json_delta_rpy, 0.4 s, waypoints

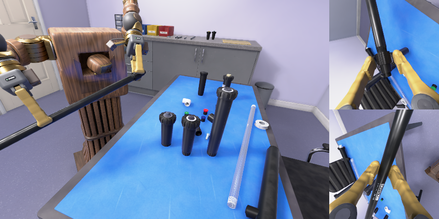R 554 -225 179, 50 30 -81, -85 -4 -53, 20. L 502 58 246, 68 -25 -69, -70 5 -71, 37. Camera 999 -163 418, -71 49 -50, 54 84 4

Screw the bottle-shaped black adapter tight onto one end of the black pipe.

{"right": {"position": {"x": 0.2, "y": -0.6, "z": 0.9}, "rotation": {"roll": -0.1, "pitch": 0.1, "yaw": 0.3}, "grip": 0.00}, "left": {"position": {"x": -2.9, "y": 1.1, "z": 2.6}, "rotation": {"roll": 0.3, "pitch": 0.5, "yaw": 0.1}, "grip": 0.52}}
